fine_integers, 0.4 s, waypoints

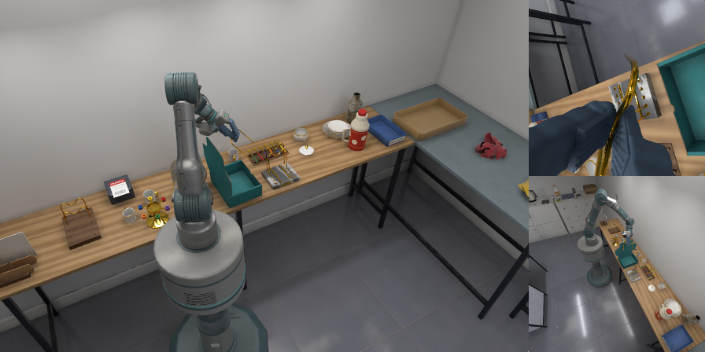R 501 -159 1152, -5 -65 -76, 26 72 -64, 4. Base. Camera -983 -197 2283, 73 -4 -68, -7 -100 -1
50101,-15856,115244,4095,28752,-10828,378,0,0,0

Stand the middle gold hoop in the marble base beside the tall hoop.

52896,-26636,107274,10732,28693,-7350,0,-1,6,0
